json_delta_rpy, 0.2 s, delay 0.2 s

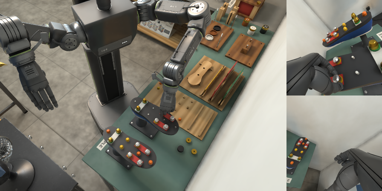R 433 -368 476, 0 0 -100, 100 0 0, 81, tips 13 -10 103, 18 89 104, 3 90 105, -11 90 102, -24 88 86. L 553 12 197, -1 2 -100, -73 68 2, 10, tips 13 -24 105, 14 -55 105, 5 -38 53, -8 -34 48, -18 -34 44. Base. Camera 891 -315 1015, -47 30 -83, 52 85 2

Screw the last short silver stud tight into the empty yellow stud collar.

{"left": {"position": {"x": -0.8, "y": 0.6, "z": -0.2}, "rotation": {"roll": -0.1, "pitch": -0.6, "yaw": 23.8}, "grip": 0.17, "middle": {"middle_x": 0.0, "middle_y": 1.0, "middle_z": 4.1}, "ring": {"ring_x": 0.5, "ring_y": 0.5, "ring_z": 3.6}, "little": {"little_x": -0.2, "little_y": 0.0, "little_z": 0.9}}}
